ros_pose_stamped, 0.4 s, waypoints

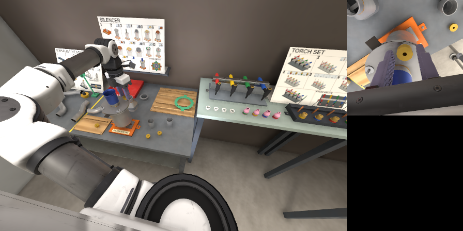R 674 360 216, 0 0 -100, -35 -94 0, 35. Base. Head 11 49. Camera 247 16 609, 65 13 -75, 20 -98 0
pose: {position: {x: 0.6739, y: 0.3603, z: 0.2161}, orientation: {x: 0.984, y: -0.176, z: -0.002, w: 0.001}}
gripper: {position: 0.0353}
base: {forward: 0.0000, left: 0.0000, turn_left: 0.000}
head: {pan: 0.199, tilt: 0.848}

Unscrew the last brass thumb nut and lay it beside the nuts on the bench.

pose: {position: {x: 0.6777, y: 0.3559, z: 0.2245}, orientation: {x: 0.823, y: -0.568, z: -0.002, w: 0.000}}
base: {forward: -0.0001, left: 0.0000, turn_left: 0.000}
head: {pan: 0.198, tilt: 0.848}
